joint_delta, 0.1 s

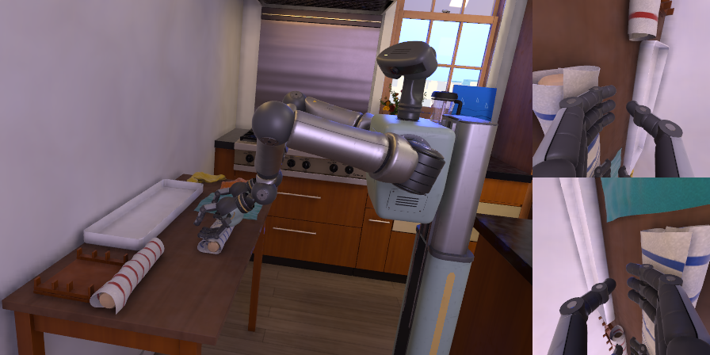R joints 107 19 -127 114 -56 -50 0, 628 -99 61, 80 -1 -61, -61 0 -80, 15, tips 0 -17 145, 23 16 147, 0 16 147, -23 16 147. L joints 106 15 -126 112 -58 -50 3, 630 71 62, 81 -1 -59, 59 0 81, 15, tips 0 17 145, 23 -17 147, 0 -16 147, -23 -16 147. Torso joints 683. Base. Camera 315 1155 545, 11 -96 -27, -99 -14 8

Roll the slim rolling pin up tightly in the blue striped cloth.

R481509511484511486467501t500501499i500502500m500502500r500503501 L497503492488528496477501t500500500i500498501m500499500r500499501 B500500500
